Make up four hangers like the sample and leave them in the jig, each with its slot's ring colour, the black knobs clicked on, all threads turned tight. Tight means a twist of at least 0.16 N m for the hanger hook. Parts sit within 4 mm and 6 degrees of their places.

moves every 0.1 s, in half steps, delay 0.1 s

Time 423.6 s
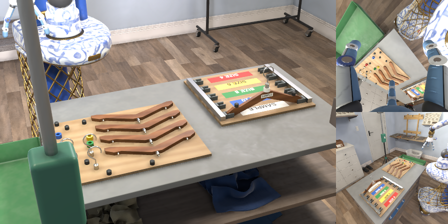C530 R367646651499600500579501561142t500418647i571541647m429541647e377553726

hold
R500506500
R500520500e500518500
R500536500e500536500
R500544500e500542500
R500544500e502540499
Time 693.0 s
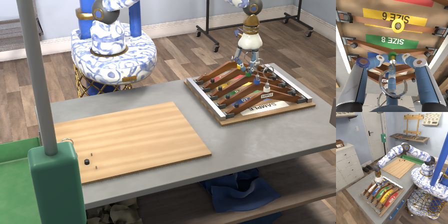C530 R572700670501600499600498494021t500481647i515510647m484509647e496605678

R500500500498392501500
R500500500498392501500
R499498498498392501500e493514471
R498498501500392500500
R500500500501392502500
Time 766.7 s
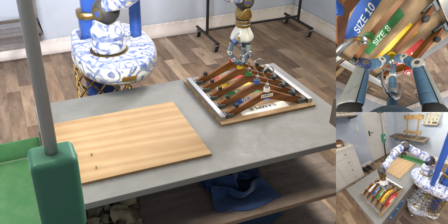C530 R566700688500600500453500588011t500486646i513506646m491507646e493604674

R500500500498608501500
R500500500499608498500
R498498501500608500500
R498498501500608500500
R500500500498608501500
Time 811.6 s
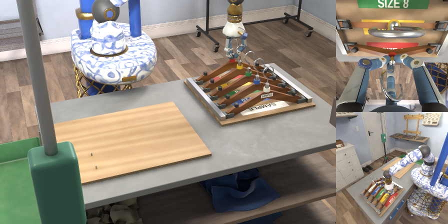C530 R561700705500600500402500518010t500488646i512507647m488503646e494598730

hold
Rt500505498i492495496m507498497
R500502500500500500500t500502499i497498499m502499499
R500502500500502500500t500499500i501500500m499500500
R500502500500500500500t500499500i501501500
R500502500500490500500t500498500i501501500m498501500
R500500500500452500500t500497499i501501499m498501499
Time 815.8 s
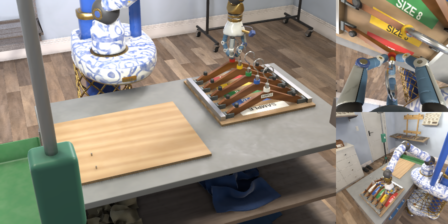C530 R561700705500600500404500473021t500482647i516509646m484509646e493603676

hold
hold
R499498498500500500500t500503500i498499500m502499500
R499498498500498500500t500505500i496498500m504498500
Rt500505500
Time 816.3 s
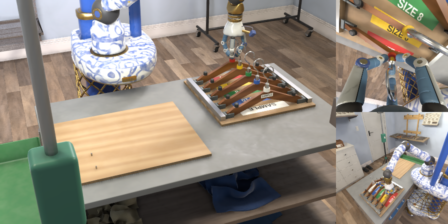C530 R561700705500600500404500472020t500482647i516509646m484509646e493603676

R498500501t500505500i496498500m504497500
R498500501500504500500t500500499i496498501m500499500
R500500500500516500500t500499499i496498500
R500500500500552500500t500505498i497499498m505497498
R500500500499590498500t500509497i494497495m509495495
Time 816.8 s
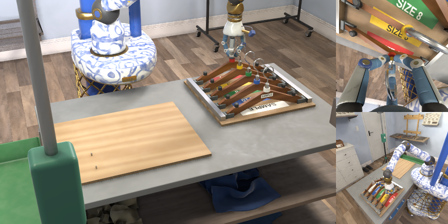C530 R561700705500600500403500477014t500485647i512507647m486508647e493602676

R500500500499606498500t500511496i490495493m513492493
R500500500500608500500
R500498500500608500500i489496494m510489494
R501498502498608501500
R500498500498608501500m509489494
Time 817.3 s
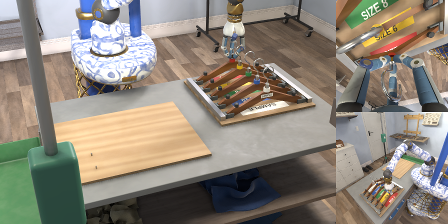C530 R561700705500600500425500566010t500488646i512505646m489510647e493598684

R500500500500608500500
R500500500499608498500i488497495
R501500502499608498500
R501500502500608500500
R501500502500608500500
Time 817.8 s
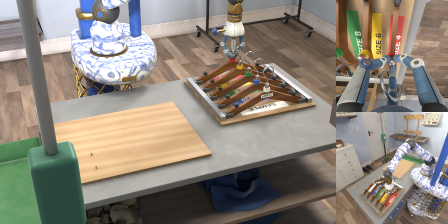C530 R560700704500600499520501598010t500488647i512505646m489509647e493594692

R501502502500608500500i488498494m508489494
R501500502500608500500
R500500500500608500500
R500500500500608500500t501510495i489499495m509490494
R500500500500608500500
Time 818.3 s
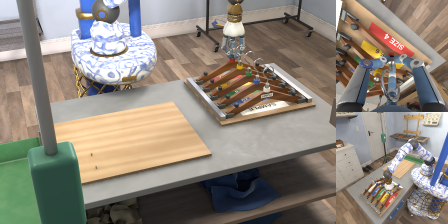C530 R561700705500600500595500532010t500487647i511506646m488508647e493593700

R500502500498608501500
R500502500498608501500
R498500501500608500500
R498500501500608500500e499500535
R500502500500608500500
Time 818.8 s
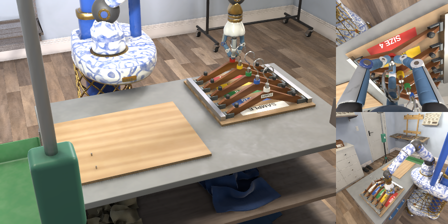C530 R561700705500600500575500434010t500488646i510507646m488508647e493592708

R500502500499608498500
R500502500499608498500t501509495i491497496m511490493
R500502500500608500500
R500502500500608500500
R500502500500608500500
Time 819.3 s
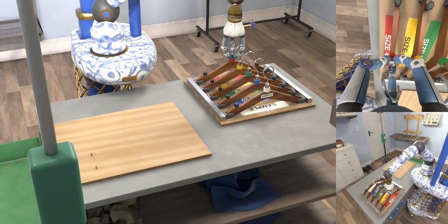C530 R561700705500600500481500402010t500488646i511507646m488508647e493593717

R498502501500606500500
R498502501498606501500
R500502500498608501500
R501502502500608500500
R501502502500602500500e503516534
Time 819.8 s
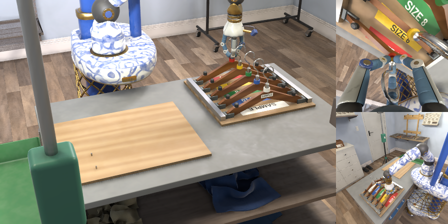C530 R561700704500600499406500467010t500488646i511506646m488508647e493596725

R500502500500566500500
R501502502500526500500
hold
Rt501509496i490498496
hold
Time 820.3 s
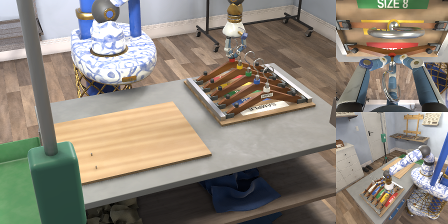C530 R561700704500600500402500518010t500489646i511507646m488509647e494598730

hold
R500502500500500500500t500504498i495499498m506494497
R500502500500502500500t500499500i500499500m500499500
R501502502500500500500t500499500i501500500m499500500
R501502502500488500500t500498500i501501500m499500500
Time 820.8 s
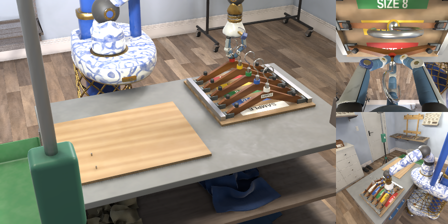C530 R561700704500600499402500519011t500488646i511507646m488510647e494598730

R500502500500450500500t500498500i501501500m498500500
R497500500500412500500t500497500i502501500m498501500
R499500498500396500500i502501499m498501499
R500498500500392500500
R500498500500392500500t500498500i501501500m499500500
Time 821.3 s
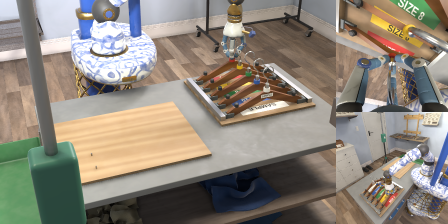C530 R561701705500600499407500463017t500485646i514508646m485510647e494596726

R499500498502392499500
R499498498503392500500t500498500m500499500
R500498500500392500500i501500500
R500500500500392500500
R499498498500392500500m500499500
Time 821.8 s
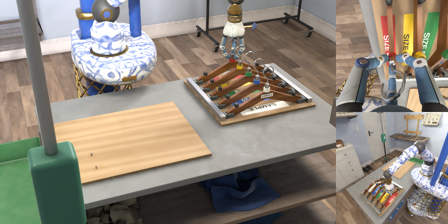C530 R561700705500600499486499401020t500482646i515509646m484510647e493593717

R499498498500392500500
R500500500501392502500
R500500500501392502500
R500498500503394500500e499500477
R500498500502394499500
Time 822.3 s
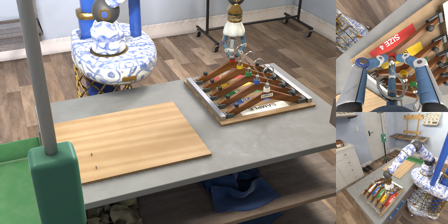C530 R561700705500600499579500438021t500482646i516509646m484509647e493592708

R500500500500392500500
R499500498500392500500
R499500498500392500500
R500498500500392500500
R500498500501392502500
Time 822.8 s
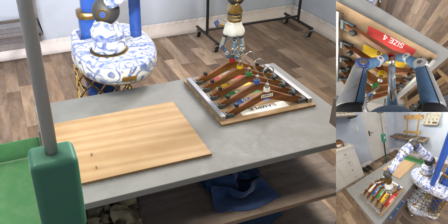C530 R561700705500600499593500537021t500482646i516509646m484509647e493593701

R500500500501392502500
R500500500500394500500
R499498498500394500500
R499498498500392500500
R500500500500392500500
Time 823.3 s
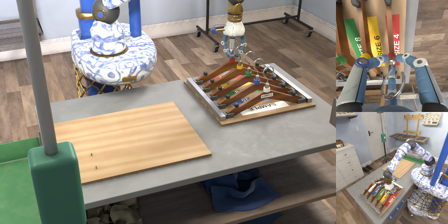C530 R561700705500600499516501599021t500482646i516509646m484509647e493595692

R498500501501392502500
R500500500501392502500
R500498500502392499500
R500500500502392499500
R499500498500392500500
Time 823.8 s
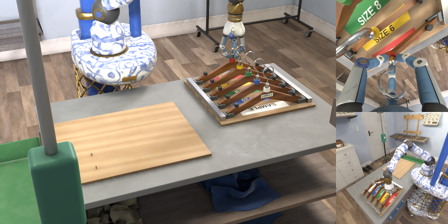C530 R561700705500600499422500563021t500482646i516509646m484509647e493598683

R499500498501392502500
R500498500501400502500
R500498500500434500500
R500500500500468500500
R499500498500488500500
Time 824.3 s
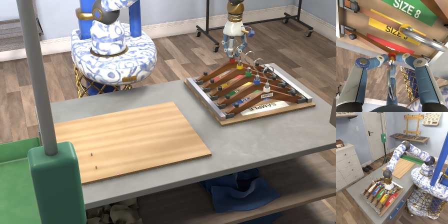C530 R561700705500600499403500478021t500482646i516509646m484509647e493603676

R500500500
hold
hold
Rt500502501i498499501m503498500
R500498500500498500500t500504501i496498501m505497500
Rt500504500i496498500
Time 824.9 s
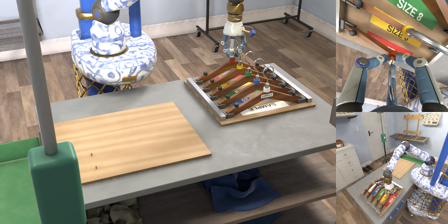C530 R561700705500600499404500473020t500482646i516509647m484509647e493603676

Rt500506500i495497500m505497500
R500500500500504500500t500501499i494497499m501500499
R500500500500516500500t500503498i495497497m505497497
R497502500500552500500t500507496i492495494m509495494
R498500501500590500500m509494495
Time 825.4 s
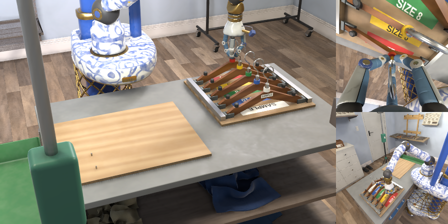C530 R561700705500600499403500477013t500485647i512507648m487507647e493603676

R500498500499606498500i492497496
R500498500499608498500t500507497i490498496m508492495
R500500500500608500500t500508496i489498495m509491494
R500500500500608500500i488498495m509490494
R500498500500608500500
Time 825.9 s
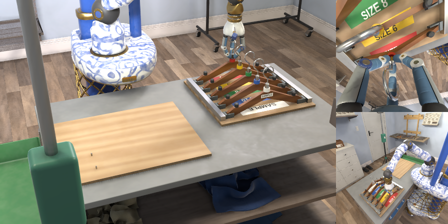C530 R560700705500600500425500567011t500487646i512505646m489508646e493598683

R500498500500608500500t500508496i488499495
R500500500498608501500m509490494
R500500500498608501500
R500500500499608498500
R500498500499608498500
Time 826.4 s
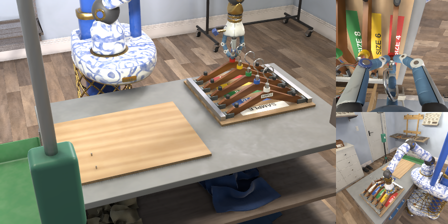C530 R561700705500600500520500598010t500487646i512505646m489508646e493595692

R501498502500608500500e502492538
R500500500500608500500
R500500500500608500500i488500495m509489494
R500500500500608500500
R500500500498608501500
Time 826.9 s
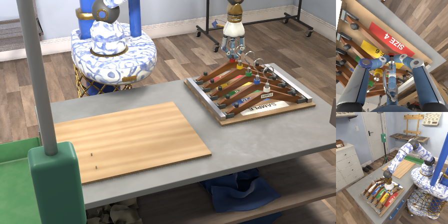C530 R561700705500600500595500532010t500487646i511505646m488507646e493593701

R498500501498608501500
R500500500500608500500
R499500498500608500500
R500500500500608500500
R498500501500608500500
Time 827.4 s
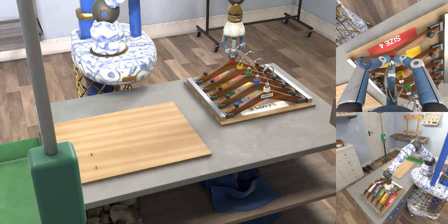C530 R561700705500600500575500434010t500487646i510507646m487506647e493593709

R500500500498608501500
R500500500498608501500
R500500500499606498500i490499496m511490493
R498500501499606498500
R500502500500608500500
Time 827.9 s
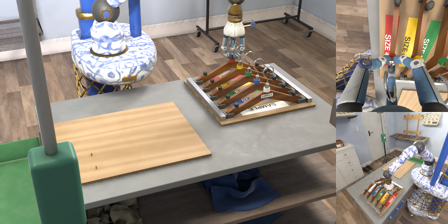C530 R561700704500600500481500402010t500487646i510507646m487506647e493593717

R500502500500608500500e503512537
R500502500498608501500
R500502503498608501500
R501502502500608500500
R500502500500602500500i491498496m512491493
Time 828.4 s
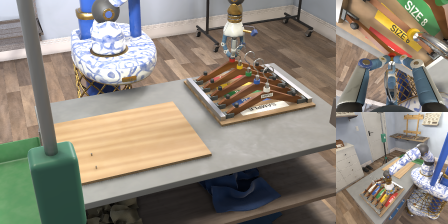C530 R560700705500600499406500467010t500487646i510507646m487506647e494596726

R501502502500564500500
R501502502500526500500
hold
hold
R501502502500500500500t500505498i493498497m509492495
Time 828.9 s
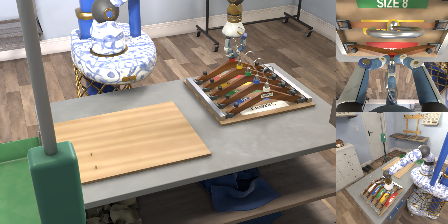C530 R560700704500600500402500518010t500488646i511507646m488507647e494598730

Rt500502499i498499499m503497498
Rt500499500i500501500m499500500
R501502502500490500500t500499500i501501500m499500500
R500500500500452500500t500498500i501501500m499501500
R500500500500416500500t500497500i502501500m498501500
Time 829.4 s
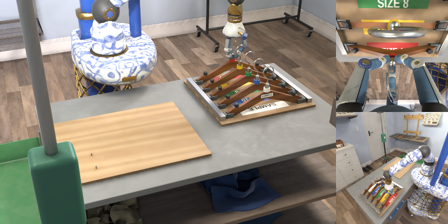C530 R561701705500600500401500516013t500487646i512508647m486508647e494598730

R499500498500400500500
R500498500500396500500
R499496498500398500500i501500500m499501500
R499498498502398499500
R500498500502398499500t500499501i501500500
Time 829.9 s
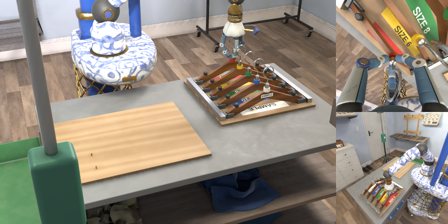C530 R561701705500600499421499439018t500484646i514509647m485509647e493595722

R500498500500398500500t500498501i501500500
R500500500500398500500i501500500
R500500500500398500500
R499498498500398500500
R499498498501398502500
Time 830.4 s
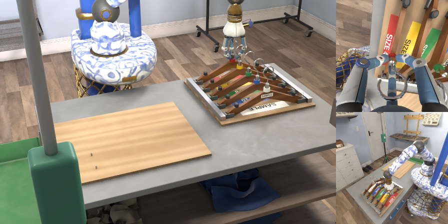C530 R561700705500600499517499401020t500482647i515509647m484510647e493593714

R500498500501398502500e500498476
R500500500501400502500
R500500500500412500500
R499500498502432499500
R498498501500462500500
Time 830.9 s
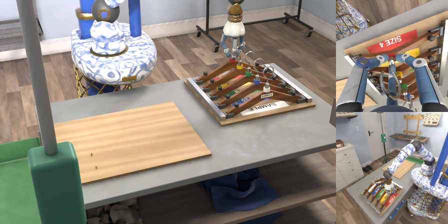C530 R561700705500600499590500456020t500482647i515509647m484510647e493592707

R500498500500488500500
R500500500
hold
Rt500503500i497498500m503498500
R500500500500500500500t500505500i495497500m505496500
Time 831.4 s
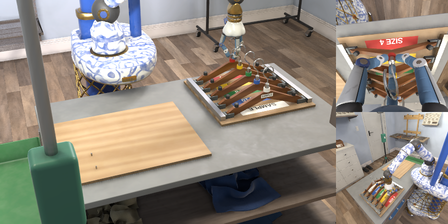C530 R561700705500600499596499472020t500482647i515509647m484510647e493592705

R500500500500498500500t500505500
Rt500505500i495497500m506496499
Rt500502499i497498499m504498498
R500500500500504500500t500505497i493496496m508496496
R500500500500516500500t500509495i489494493m512493493
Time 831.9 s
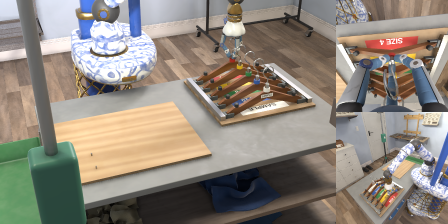C530 R561700705500600499596499473012t500486647i512507648m488507648e493592705

R500500500500552500500i489494493m512493493
R498500501500590500500
R500500500500606500500m510492494
R500500500500608500500m509492494
R500500500500608500500i488496494m509491494
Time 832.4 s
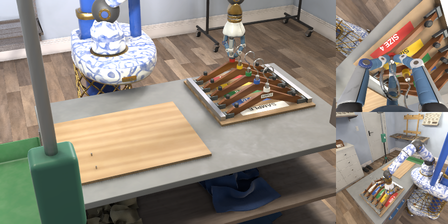C530 R561700705500600500556500417010t500486647i512505646m490508647e493592710

R500500500500608500500
R500500500500606500500
R500502500500596500500
R501502502498560501500
hold
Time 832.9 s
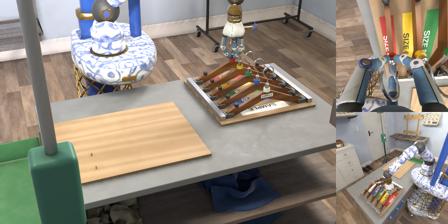C530 R560700704500600500465500406010t500486647i511506646m490507647e493593717

Rm508490494
hold
hold
R500500500500500500500t500504498i494498497m505495497
R500500500500502500500t500499500i500500501m501500500
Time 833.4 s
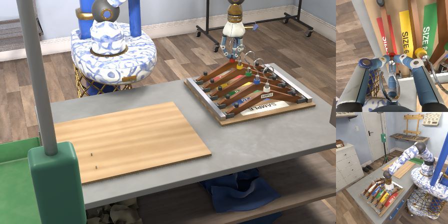C530 R560700705500600499461499408010t500486647i511506646m489508647e493594718

Ri501500500m499501500
R500500500500498500500t500499500i501501500
R500496500t500498499i502501499m498500499
R497492500t500497500i502502500m498501500
R494484500500498500500t500492500i507505500m491504500
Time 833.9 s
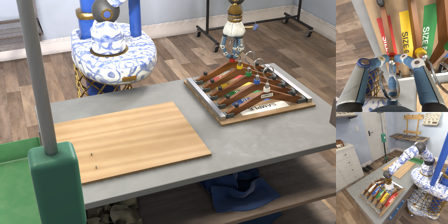C530 R561700705500600499461499408015t500484646i513507646m487509647e493594718

R490478498500496500500m492503500e486486505
R487472498i505503500m494502500
R486470499i503502500
R492466499500504500500
R497464500500512500500
